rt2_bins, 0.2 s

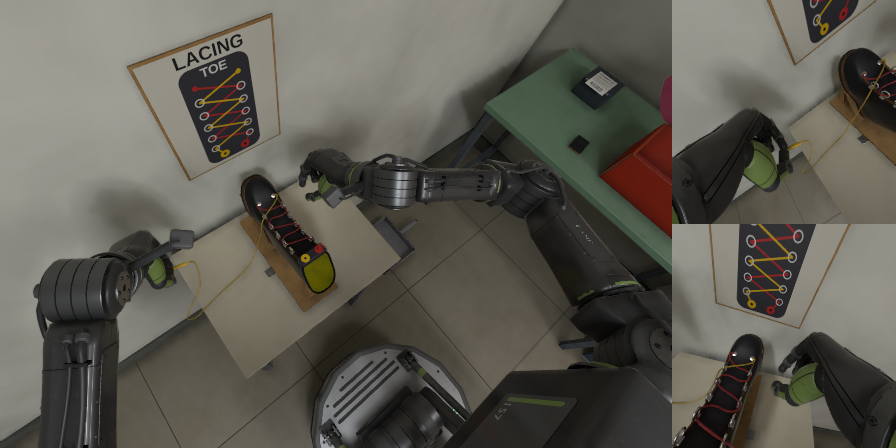R 590 -67 210, 23 32 -92, 97 -18 18, 7, tips 15 29 124, 16 60 125, 6 43 74, -10 40 66, -21 39 59. L 586 228 217, -19 -12 -98, -98 13 17, 0, tips 17 -39 106, 19 -51 108, 6 -44 68, -10 -41 60, -22 -40 54. Base. Camera 314 154 800, 27 -34 -90, -62 -78 11

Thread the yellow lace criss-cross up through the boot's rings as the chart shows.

0 128 128 128 128 128 128 248 128 132 127 128 125 127 128 128 126 128 128 127 128 128 127 134 91 121 133 131 123 255 128 128 128 128 128 128 128 128 128 128 128 128 128 128 128 128 128 128
